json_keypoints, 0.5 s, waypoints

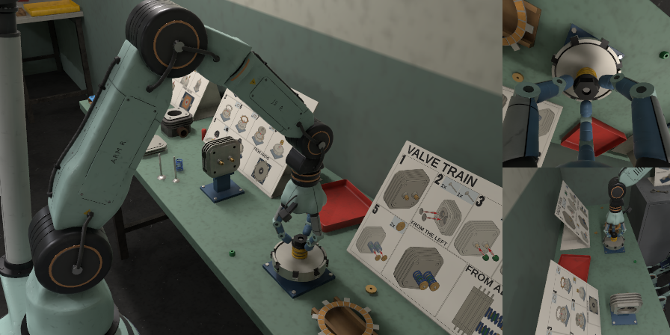R 431 -36 103, 0 0 -100, 4 100 0, 40, tips 0 -28 147, 24 14 146, -24 14 147. Base. Camera -111 -691 769, 46 73 -50, 85 -53 1
{"arm": {"points": [431.1, -36.3, 223.1, 430.1, -66.3, 103.1, 432.5, -6.0, 103.2], "thumb": [0.0, -28.5, 146.5], "index": [24.1, 14.1, 146.2], "middle": [-24.5, 13.9, 146.5]}, "base": [0.0, 0.0, 0.000]}

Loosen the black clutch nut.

{"arm": {"points": [431.2, -35.8, 223.1, 404.3, -49.5, 103.0, 458.5, -22.6, 103.1], "thumb": [0.0, -29.1, 146.6], "index": [24.1, 14.2, 146.1], "middle": [-25.5, 14.5, 146.6]}}
